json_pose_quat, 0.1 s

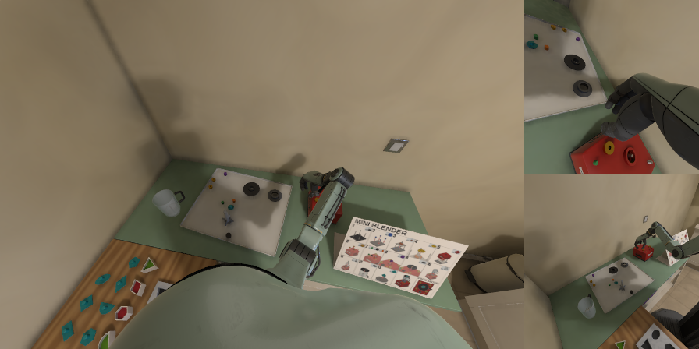R 450 -501 199, 0 0 -100, 100 -6 0, 31, tips 20 31 149, 31 81 150, 8 81 150, -13 49 79. Base. Head -29 49. Camera 98 -37 953, 57 -31 -76, -48 -88 0
{"arm": {"position": [0.450, -0.501, 0.199], "rotation": [0.000, -0.728, -0.686, 0.001], "gripper": 0.031, "thumb": [0.020, 0.031, 0.149], "index": [0.031, 0.081, 0.150], "middle": [0.008, 0.081, 0.150], "ring": [-0.013, 0.049, 0.079]}, "base": [0.000, 0.000, 0.000], "head": [-0.499, 0.861]}

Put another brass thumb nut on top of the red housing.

{"arm": {"position": [0.487, -0.463, 0.215], "rotation": [0.000, -0.746, -0.666, 0.001], "ring": [-0.013, 0.048, 0.079]}}
